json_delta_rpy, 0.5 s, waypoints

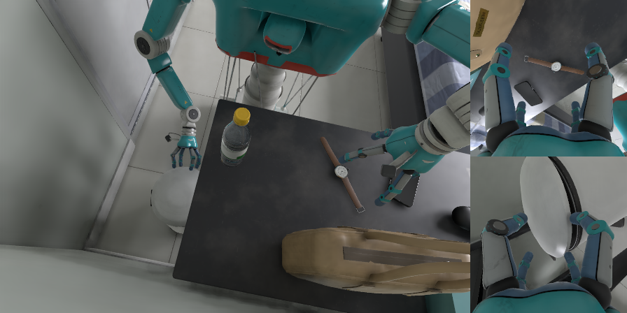R 398 -254 403, 88 11 -47, -36 81 -46, 86, tips 0 -49 123, 49 0 123, 0 50 123, -50 0 123. L 500 215 929, -1 0 -100, 0 -100 0, 126, tips 0 73 123, 73 0 123, 0 -73 123, -73 0 123. Camera 732 -90 1348, -41 3 -91, -18 98 11

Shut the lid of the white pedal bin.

{"right": {"position": {"x": -51.7, "y": -13.2, "z": 40.0}, "rotation": {"roll": 0.1, "pitch": 0.1, "yaw": 0.0}, "thumb": {"thumb_x": 0.0, "thumb_y": -0.2, "thumb_z": 0.0}, "index": {"index_x": 0.3, "index_y": 0.0, "index_z": 0.0}, "middle": {"middle_x": 0.0, "middle_y": -0.2, "middle_z": 0.0}, "ring": {"ring_x": -0.1, "ring_y": 0.0, "ring_z": 0.1}}, "left": {"position": {"x": 0.0, "y": -0.1, "z": 0.1}}}
